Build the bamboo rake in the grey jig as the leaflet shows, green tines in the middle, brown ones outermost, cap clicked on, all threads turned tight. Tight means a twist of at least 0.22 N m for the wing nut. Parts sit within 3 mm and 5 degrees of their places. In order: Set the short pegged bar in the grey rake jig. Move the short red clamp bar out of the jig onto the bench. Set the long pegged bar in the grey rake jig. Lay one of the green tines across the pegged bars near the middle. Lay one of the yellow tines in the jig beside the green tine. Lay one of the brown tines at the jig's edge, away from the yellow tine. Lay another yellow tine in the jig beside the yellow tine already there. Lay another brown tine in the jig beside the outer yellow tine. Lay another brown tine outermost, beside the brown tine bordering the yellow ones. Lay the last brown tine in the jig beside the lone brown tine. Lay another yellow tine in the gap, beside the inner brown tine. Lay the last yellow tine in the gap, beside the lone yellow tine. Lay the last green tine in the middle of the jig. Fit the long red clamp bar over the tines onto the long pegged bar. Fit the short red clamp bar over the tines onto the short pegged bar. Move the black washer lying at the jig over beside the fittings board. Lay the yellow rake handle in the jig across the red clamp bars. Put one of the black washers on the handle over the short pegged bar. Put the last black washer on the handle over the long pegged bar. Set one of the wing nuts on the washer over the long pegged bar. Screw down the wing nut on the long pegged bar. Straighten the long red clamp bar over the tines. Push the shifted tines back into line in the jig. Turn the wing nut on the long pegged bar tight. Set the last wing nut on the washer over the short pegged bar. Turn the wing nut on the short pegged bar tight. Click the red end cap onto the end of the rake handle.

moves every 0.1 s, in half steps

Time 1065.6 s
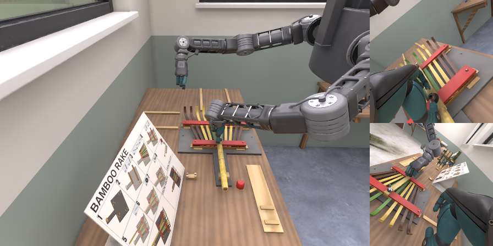C532 R498621525500600500496500400025t516519606i516575608m506543574r490540566e582576567 L537653456498600501469501405019t518477607i517431608m507456563r490458556e587576374

L502500501501554498500t498496498i501505498m500499500r500499500
L502500501498530499500t499499499i500502499
Lt500501500i500499500m500501500r500501500
Lt500504500i500497500m500501500r500501500
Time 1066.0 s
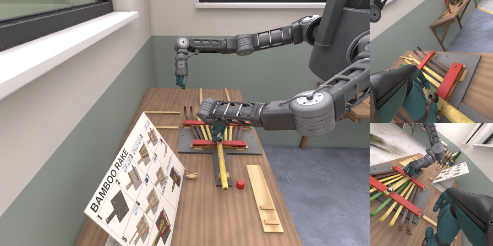C532 R498620525500600500496500400025t516519606i516575608m506543574r490540566e582576567 L537653456499600502446501416021t518478607i517430608m507456563r490457556e584577380

L500500500t499505500i500495500
Lt498513508i498484510m500500505r500501504
Lt499515515i499482517m500501507r500501505
Lt498515515i499487513m500501507r500501505
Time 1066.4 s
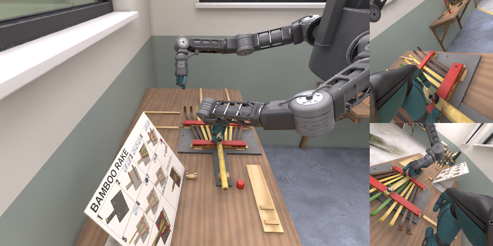C532 R498620525500600500496500400025t516519606i516575608m506543574r490540566e582576567 L537653457499600501446501416041t517491616i515413620m507457567r490459560e583577380

Lt501508509m500500506r500501506
Lt500504503i500498501
Lm500499503
hold
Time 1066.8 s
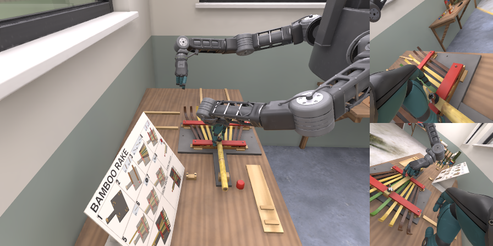C532 R498620525500600500496500400025t516519606i516575608m506543574r490540566e582576567 L537653456499600501446501416053t516499624i515407625m507457573r490460565e583577380

Lt499500500r500500501
hold
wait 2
L500496500
L500490500
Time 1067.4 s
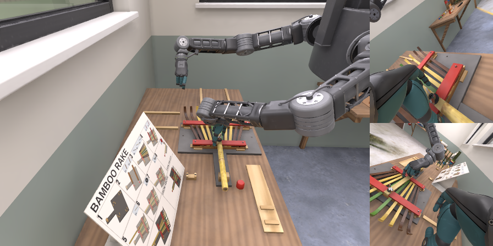C532 R498620525500600500496500400025t516519606i516575608m506543574r490540566e582576567 L537652456500600501446501416053t515500624i515407625m507456574r490460566e583577380

L500482500
L500476500e496484494
L500472500500498500500e498480490
L502466496503486499500
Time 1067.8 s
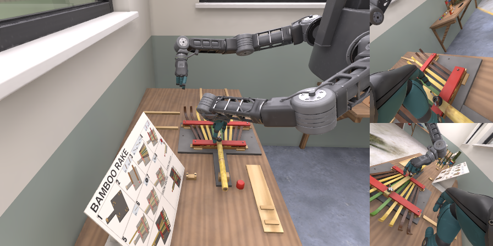C532 R498620525500600500496500400025t516519606i516575608m506543574r490540566e582576567 L537647456499600501448501415053t515500624i515407625m507456574r490460566e583574378

L504464493506470496500
L503472486509450496500
L506484480511436497500
L507494477515428497500e562490426
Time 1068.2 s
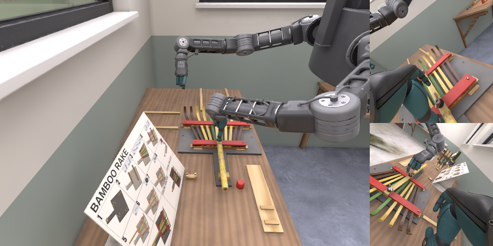C532 R498620525500600500496500400025t516519606i516575608m506543574r490540566e582576567 L538642454500600508482508402053t515500624i515407625m507456574r490460566e590573368

L509502473517426497500e564488432
L508508475516426499500e562486440
L508510479515430501500e554484451
L507510486513442502500
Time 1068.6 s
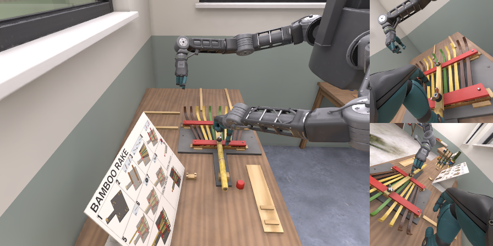C532 R498621525500600500496500400025t516519606i516575608m506543574r490540566e582576567 L540644449494598518532519407053t515500624i515407625m507456574r490460566e602570355

L505506491508456502500
L502502496505476503500
hold
hold
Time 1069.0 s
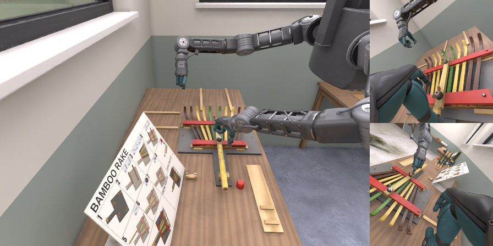C532 R498621525500600500496500400025t516519606i516575608m506543574r490540566e582576567 L540644448490597520545522414053t515500624i515407625m507456574r490460566e606567352

hold
L499512502498500499500
L499524502
L501530503498500499500
L500526500
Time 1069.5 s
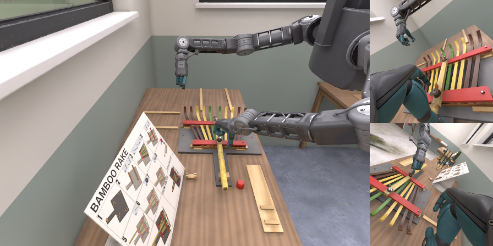C532 R498620525500600500496500400025t516519606i516575608m506543574r490540566e582576567 L540648449490598519545521413053t515500624i515407625m507456574r490460566e604569353

L503520504
L505512507
L512506513
L517502511
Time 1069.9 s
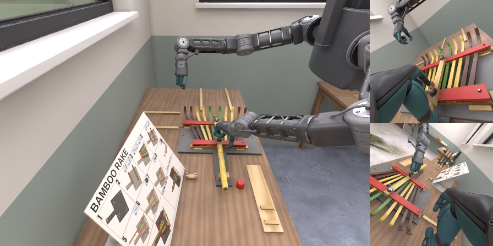C532 R498620525500600500496500400025t516519606i516575608m506543574r490540566e582576567 L541651450490598519545521413053t515500624i515407625m507456574r490460566e604570354

L524500506
L526498498
L525500490e513490488
L523500485
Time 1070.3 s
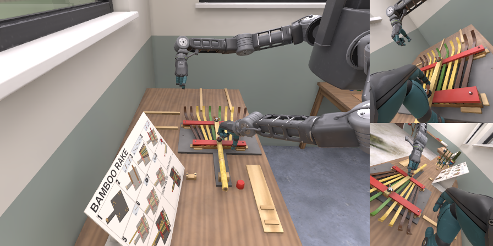C532 R498620525500600500496500400025t516519606i516575608m506543574r490540566e582576567 L546651450490598519545521413054t515500624i515405625m507456574r490460566e606570352

L518500478
L513500475i500503501
L505502473i500504501
L498502472
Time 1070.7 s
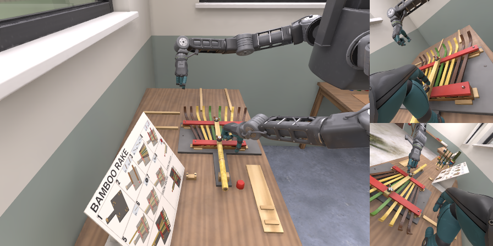C532 R498620525500600500496500400025t516519606i516575608m506543574r490540566e582576567 L548651446490598519545521413055t515500624i515404625m507456574r490460566e609568350

L489502472i500505501
L483500476i500506501
L477500484
L473500491
